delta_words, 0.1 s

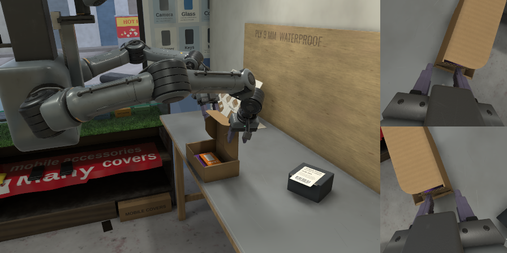R 165 462 1007, -15 87 48, 99 9 14, 48. L 86 463 1243, 17 86 -47, -87 -9 -48, 48. Base. Camera 637, -1 37 93, 100 3 0

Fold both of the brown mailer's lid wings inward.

R right 1 up 5 away 11 tipaway 3 ccw 17 tipright 10 open 1 L right 7 up 5 near 7 tipaway 4 cw 17 tipright 10 B500500500
